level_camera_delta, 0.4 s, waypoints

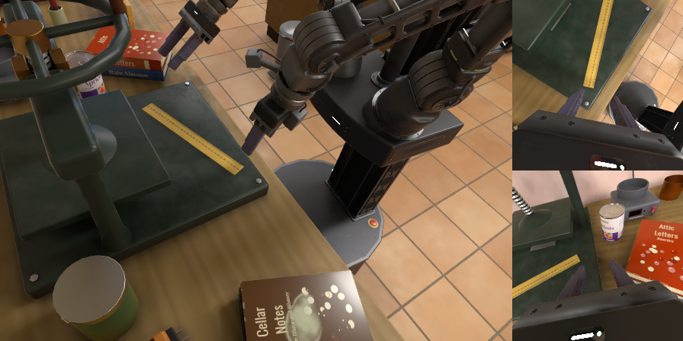R -175 517 776, -63 67 -39, -53 0 85, 54. L 57 496 484, -23 95 19, 62 0 78, 60. Camera 637, 8 78 63, 99 -10 0

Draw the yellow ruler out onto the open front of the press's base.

done
